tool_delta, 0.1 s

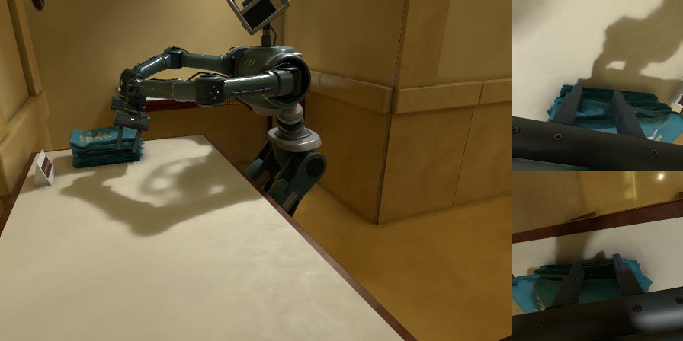R -544 394 1446, -29 95 -11, 88 31 37, 42. L -452 400 1227, -28 95 -11, -88 -31 -36, 42. Base. Camera 465, 0 37 93, 100 1 0

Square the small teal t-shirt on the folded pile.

R497499497 L495502495500500500500
